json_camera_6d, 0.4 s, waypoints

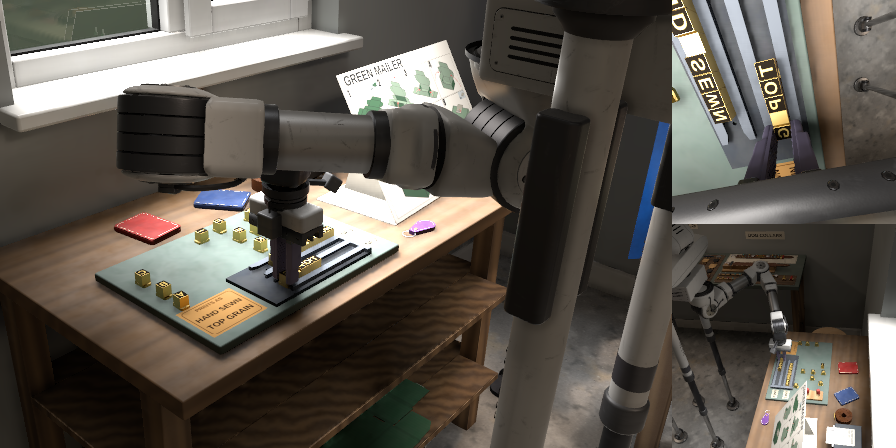R -78 75 1148, -3 90 44, 76 30 -57, 17. Base. Camera 618, 3 -90 -44
{"arm": {"position": [-0.078, 0.075, 1.148], "rotation": [0.645, -0.316, 0.696, 0.764, 0.302, -0.571], "gripper": 0.017}, "base": [0.000, 0.000, 0.000]}

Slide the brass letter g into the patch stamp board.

{"arm": {"position": [-0.070, 0.072, 1.157], "rotation": [0.647, -0.317, 0.694, 0.762, 0.304, -0.572], "gripper": 0.028}, "base": [0.000, 0.000, 0.000]}
